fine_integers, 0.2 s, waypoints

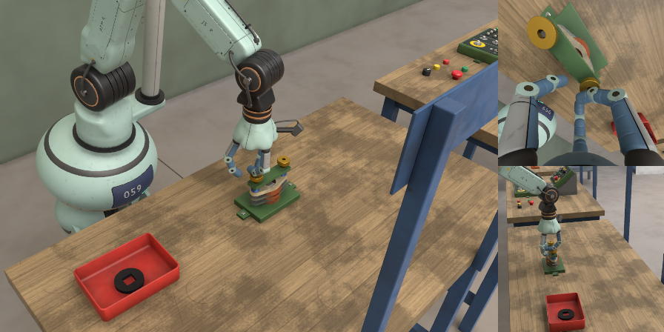R 402 50 102, -2 1 -100, 25 -97 -2, 29, tips 0 -31 147, -4 2 131, -28 13 146. Base. Camera 911 -648 791, -47 63 -61, 78 62 5
40206,5029,10222,-31016,-3881,225,2884,0,-3116,14675,-422,242,13072,-2841,1297,14592,0,0,0

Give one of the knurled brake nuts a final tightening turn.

41162,4886,10143,-31008,-3892,92,6591,0,-3117,14662,5478,3042,14672,-2835,1597,14646,29,20,1
